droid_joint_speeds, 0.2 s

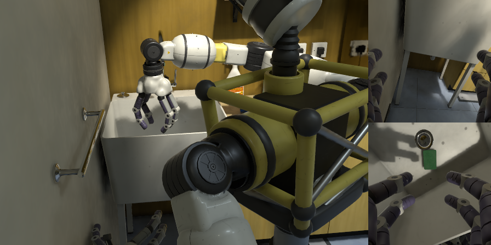R joints 97 12 -85 79 -87 98 42, 749 -22 849, 2 -3 -100, -91 -42 -1, 72, tips 29 -49 234, 29 49 235, -29 49 235, -29 -48 235. L joints -39 11 19 129 102 -49 22, 454 316 626, 75 -65 -7, -62 -74 25, 202, tips 29 117 235, 29 -117 234, -29 -117 234, -29 117 234. Torso joints 449. Camera -490 784 1474, 73 -56 -39, -62 -78 -3

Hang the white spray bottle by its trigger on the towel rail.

[0.22, 0.03, 0.12, -0.05, 0.14, 0.21, -0.12, 0.64, 0.000, 0.000, 0.000, 0.000, 0.000, 0.000, 0.000, 0.000, 0.000, 0.000, 0.000, 0.000, 0.00, 0.00, 0.00, 0.00, 0.00, 0.00, 0.00, 0.00, 0.000, 0.000, 0.000, 0.000, 0.000, 0.000, 0.000, 0.000, 0.000, 0.000, 0.000, 0.000, 0.000]
